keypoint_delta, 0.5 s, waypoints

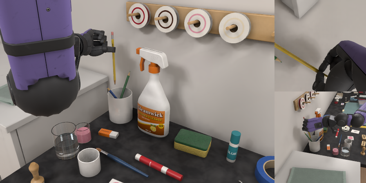R -74 255 796, 92 15 36, -38 14 92, 0, tips 18 39 104, 20 54 103, 7 32 73, -8 29 66, -17 31 59. Camera 491, -1 46 89, 100 1 0

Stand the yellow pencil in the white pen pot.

R502566488499499501499499501t501503498i501497498m500500500r500500499l501500501
